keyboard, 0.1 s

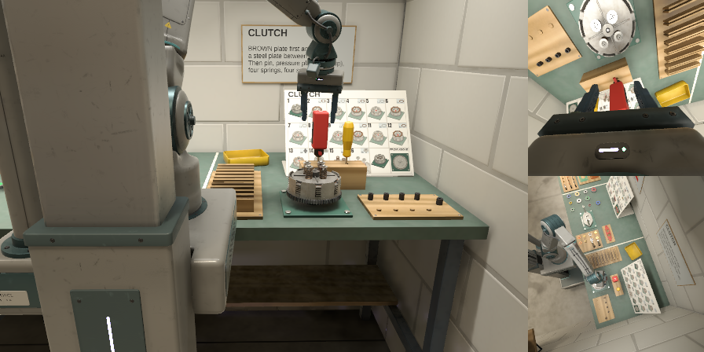R 146 153 983, 3 98 22, -96 -3 27, 64. Base. Camera 1155, 0 31 95, 100 -1 0

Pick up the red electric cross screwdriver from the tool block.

> d4 r7 w12 i2 q4 l1
